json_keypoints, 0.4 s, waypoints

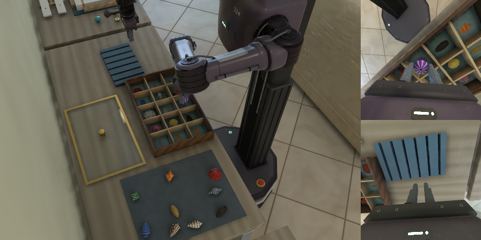R 409 -424 132, 0 0 -100, 0 -100 0, 16. L 294 -42 62, 0 0 -100, 71 70 0, 38. Base. Camera 687 898 1198, -23 -57 -79, -93 37 0
{"right": {"points": [409.3, -424.1, 251.8, 409.5, -405.7, 131.9, 409.5, -441.7, 131.7]}, "left": {"points": [294.2, -41.9, 182.4, 314.7, -21.6, 62.3, 273.1, -62.5, 62.4]}, "base": [0.0, 0.0, 0.000]}

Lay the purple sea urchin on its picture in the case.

{"right": {"points": [409.1, -423.6, 251.6, 410.0, -405.5, 131.6, 410.0, -441.5, 131.6]}, "left": {"points": [293.5, -42.1, 154.8, 313.5, -22.0, 34.9, 273.7, -61.6, 34.8]}, "base": [0.1, -0.3, 0.000]}
